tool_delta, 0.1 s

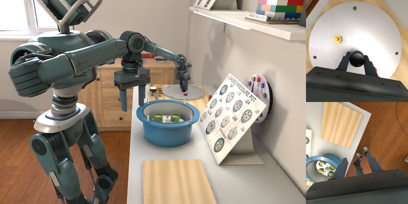R -63 341 777, 0 100 0, -79 0 -62, 58. L 222 593 1659, 17 98 12, 55 1 -84, 39. Base. Camera 635, 1 39 92, 100 -1 0

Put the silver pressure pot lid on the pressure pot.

L501501493500500500490 B500500500
